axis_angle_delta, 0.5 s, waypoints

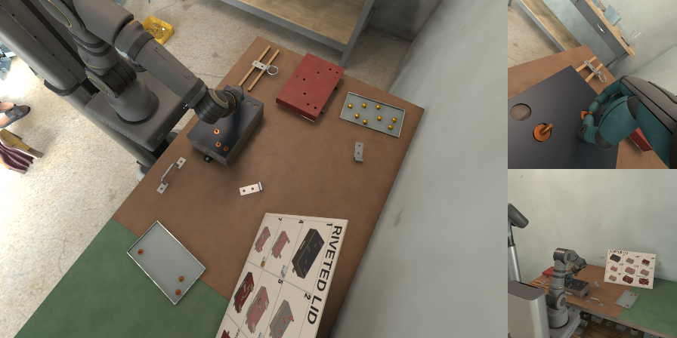R 390 140 75, -4 12 -99, -8 99 12, 1, tips 14 28 90, 16 47 92, 6 37 56. Base. Camera 675 -208 702, -19 29 -94, 85 52 -1

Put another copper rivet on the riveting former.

position: 0.0 0.0 0.0; gripper: 0.6; thumb: 0.0 -0.3 0.0; index: -0.1 0.6 -0.1; middle: 0.0 0.0 0.5
